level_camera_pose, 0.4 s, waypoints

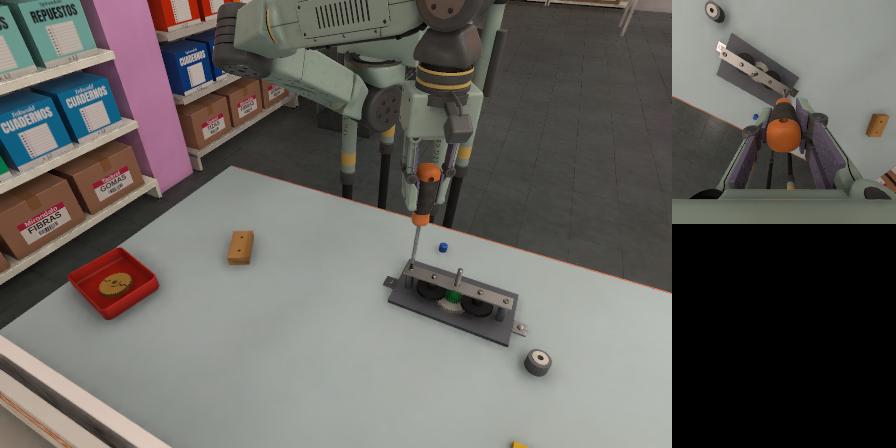R 124 312 461, 0 100 -1, -100 0 -7, 30. Base. Camera 520, 0 63 78, 100 0 0
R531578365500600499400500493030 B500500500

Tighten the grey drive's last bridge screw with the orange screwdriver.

R528575363500600499400500493000
